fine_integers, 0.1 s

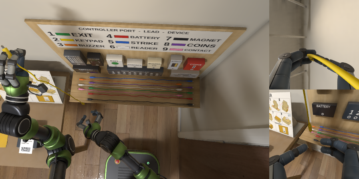R 488 241 177, 77 36 -53, 43 -90 0, 30, tips 0 -24 129, 12 23 130, -12 23 130. L 580 296 804, 52 -25 82, 85 7 -52, 0, tips 0 7 126, 12 -4 129, -12 -12 131. Base. Camera 394 -37 1268, 22 3 -98, 5 -100 -2
48801,24061,17748,-25142,-5632,-13978,2996,0,-2445,12909,1152,2261,13042,-1152,2260,13043,58010,29594,80422,-2272,6379,-15134,0,0,680,12628,1151,-398,12885,-1152,-1199,13113,0,0,0

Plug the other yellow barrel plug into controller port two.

49153,24270,17762,-25154,-5679,-14037,2979,0,-2452,12903,1151,2233,13030,-1151,2232,13030,58005,29595,80431,-2278,6381,-15135,0,0,-373,11968,1152,320,12378,-1152,124,12361,-11,-2,0
